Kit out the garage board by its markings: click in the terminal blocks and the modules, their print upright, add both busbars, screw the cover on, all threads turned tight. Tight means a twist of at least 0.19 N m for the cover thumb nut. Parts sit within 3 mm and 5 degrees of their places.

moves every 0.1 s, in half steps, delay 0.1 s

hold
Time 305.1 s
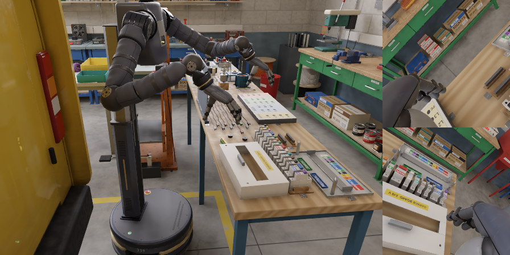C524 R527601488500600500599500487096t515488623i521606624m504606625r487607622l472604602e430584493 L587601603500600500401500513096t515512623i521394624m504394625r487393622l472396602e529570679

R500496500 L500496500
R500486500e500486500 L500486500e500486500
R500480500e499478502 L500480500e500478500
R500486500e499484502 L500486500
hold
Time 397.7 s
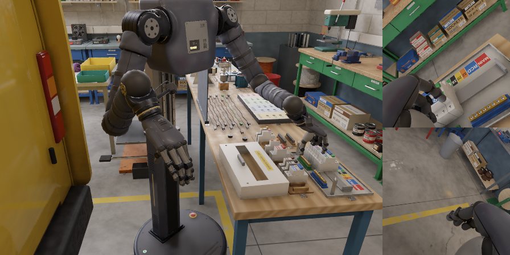C524 R488598400500600500573500432096t515488623i521606624m504606625r487607622l472604602e436597468 L618640495500600500401500490051t515499624i515408625m506457572r490459563l478460557e580592573

L418500480r500500502
L444500486m500500501
L471500494r500500502l501500501
Lr500501501
Lr500501501
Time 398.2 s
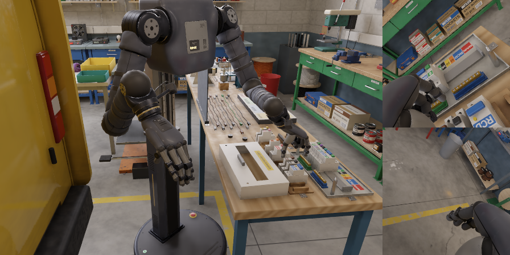C524 R488598400500600500573500432096t515488623i521606624m504606625r487607622l472604602e436597468 L601640491500600500401500489052t515499624i515408625m506456574r490459565l478460559e571597569

hold
L500502500t500496500i500504500l500501501
L500518500t500489500i500512500
L502534501t500489500e500500503
L500544503t500489500i500511500
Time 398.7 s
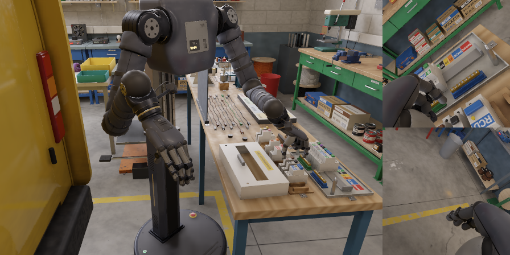C524 R488598400500600500573500432096t515488623i521606624m504606625r487607622l472604602e436597468 L601643491500600500401500489041t515492625i515415626m506456574r490460566l479461560e571597569

L502544501t500490500i500511500
L499534502500502503500t500491500i500505500
L500518500t500493500i500506500
L500508500500500500500t500500499i500504499l500500499
Lt501495499i501511498m500500497r500500497l501499498
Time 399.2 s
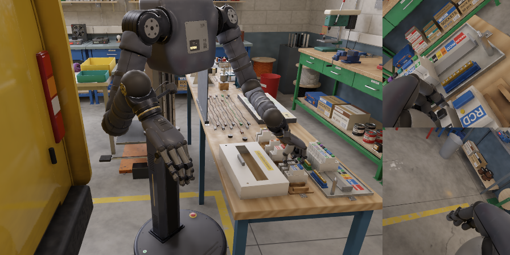C524 R488598400500600500573500432096t515488623i521606624m504606625r487607622l472604602e436597468 L601651491499600500400499490025t515481625i515425626m506456574r490460566l479461560e570597569

Lt502488497i502517496l501500497
Lt502486498m500500497r500500497l501499497
L499498502t502482497i502517496m500500497r500500497
L499478502m500500497r500500497l501500498
L506456500t501483497m500500497r500500497l500500498
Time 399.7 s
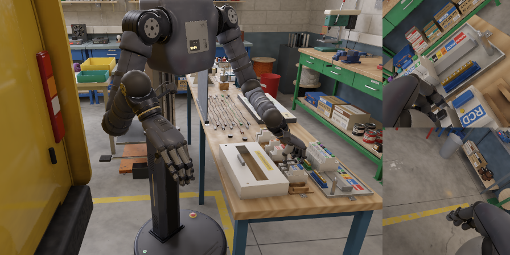C524 R489598400500600500573500432096t515488623i521606624m504606625r487607622l472604602e436597468 L601651491499600500401499490024t515482624i515429625m506456570r490460562l479460556e570597569

L528442501m500500497r500500497l500500498
L556442503
L584466503m500500497r500499497l500499498
L600494504e545472496
L607508504m500500497l500499498
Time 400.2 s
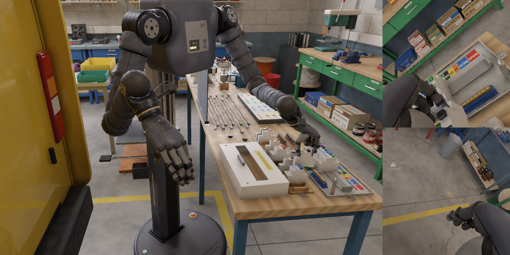C524 R488598400500600500573500432096t515488623i521606624m504606625r487607622l472604602e436597468 L615640492499600500400499490024t515482624i515429625m507456566r490460558l479460553e576594569

L607508504
L604514507m500499498r499499499l500499499
L594520510
L561528515
L527534518r500498499
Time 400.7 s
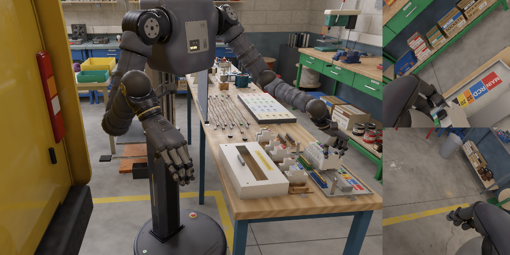C524 R489598400500600500573500432096t515488623i521606624m504606625r487607622l472604602e436597468 L643644494499600501401499490024t515482624i515429625m507455563r490458556l478458551e586587566

L507524514
hold
hold
L497500500
hold
